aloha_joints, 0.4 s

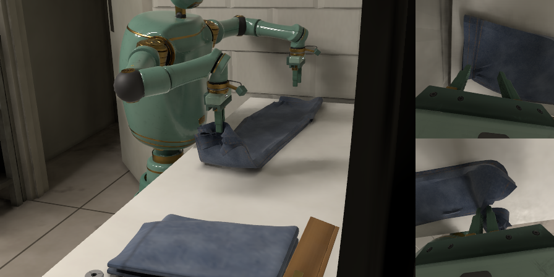R joints 83 78 -71 138 128 -113 96, 342 -300 156, 0 4 -100, 1 -100 -4, 9. L joints 81 87 -77 104 120 -102 48, 410 498 117, 0 0 -100, 0 -100 0, 60. Torso joints 281. Base. Camera 923 -1831 700, -36 87 -33, 93 37 -4
[1.418, 1.520, -1.339, 1.808, 2.089, -1.785, 0.843, 0.55, 1.448, 1.364, -1.234, 2.413, 2.231, -1.964, 1.676, 0.08, 0.281, 0.000, 0.000, 0.000]

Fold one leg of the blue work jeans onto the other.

[1.418, 1.520, -1.339, 1.808, 2.090, -1.784, 0.842, 0.55, 1.648, 1.082, -1.320, 2.436, 2.416, -2.164, 2.094, 0.07, 0.281, 0.000, 0.000, 0.000]
